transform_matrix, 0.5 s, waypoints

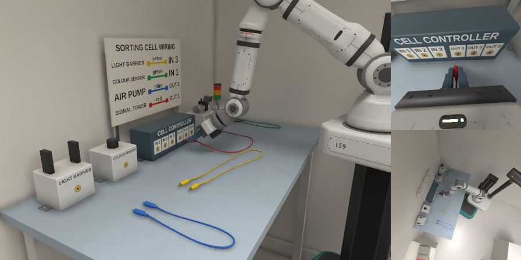R 314 -531 50, 27 -73 -63, -94 -35 0, 11. Base. Camera 1032 271 406, -65 -71 -29, -74 67 -1
matrix: 0.217 -0.938 0.271 0.314 -0.590 -0.347 -0.729 -0.531 0.778 -0.001 -0.628 0.050; gripper: 0.011
base: 0.000 0.000 0.000

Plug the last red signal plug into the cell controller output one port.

matrix: 0.182 -0.956 0.230 0.312 -0.602 -0.294 -0.742 -0.549 0.777 -0.003 -0.629 0.041; gripper: 0.000
